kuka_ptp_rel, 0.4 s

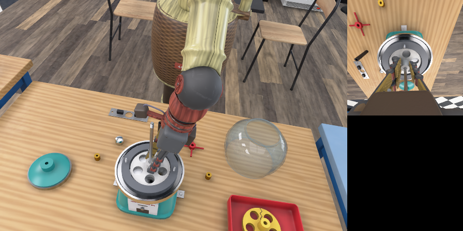R joints -10 38 31 67 -21 46 -72, 715 45 872, 4 -26 -97, 99 12 0, 24. Torso joints 262. Base. Camera 1051 134 1422, -68 -11 -73, -26 96 9

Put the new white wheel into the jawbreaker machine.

GRIP(45.3)
